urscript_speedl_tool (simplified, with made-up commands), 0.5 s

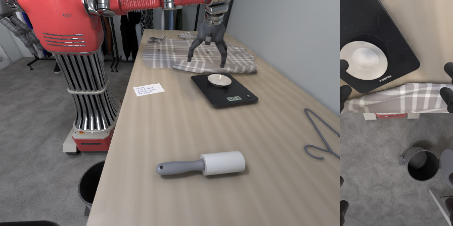R -508 192 531, 0 100 0, 100 0 5, 126, tips 18 -74 147, 18 74 147, -18 74 147, -18 -74 147. L 164 238 637, 9 97 24, -95 0 32, 119, tips 18 67 146, 18 -68 147, -18 -68 147, -18 67 147. Camera 1159, 3 64 76, 100 -5 0

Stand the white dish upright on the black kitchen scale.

right: speedl(in_tool([0.000, 0.000, 0.000, 0.00, 0.00, 0.00]), a=5)
right: rq_move(0)
right: set_thumb([0.000, 0.000, 0.000])
right: set_index([0.000, 0.000, 0.000])
right: set_middle([0.000, 0.000, 0.000])
right: set_ring([0.000, 0.000, 0.000])
left: speedl(in_tool([0.002, 0.002, -0.003, 0.00, 0.00, 0.00]), a=5)
left: rq_move(14)
left: set_thumb([0.000, 0.000, 0.000])
left: set_index([0.000, 0.000, 0.000])
left: set_middle([0.000, 0.000, 0.000])
left: set_ring([0.000, 0.000, 0.000])
